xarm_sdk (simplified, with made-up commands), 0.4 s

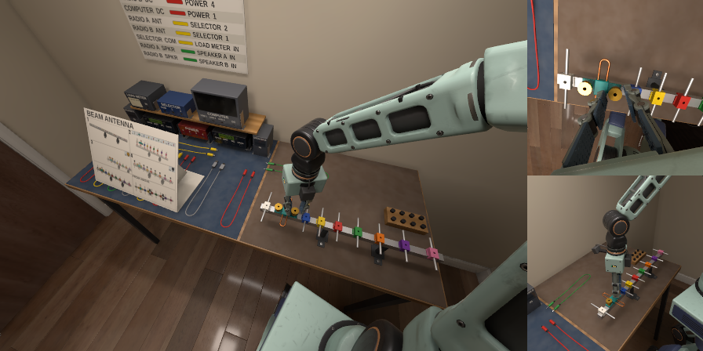R 287 257 135, 0 -1 -100, 66 -75 1, 33. Head 33 52. Camera -17 176 675, 52 34 -78, 55 -84 0
arm.set_servo_cartesian([287.4, 256.8, 134.9, 179.6, 0.1, 41.2])
arm.set_gripper_position(206)
head.move(33.2, 51.5)

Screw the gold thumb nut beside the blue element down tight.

arm.set_servo_cartesian([288.1, 257.2, 134.0, 179.7, 0.0, 62.1])
arm.set_gripper_position(106)
head.move(33.1, 51.5)
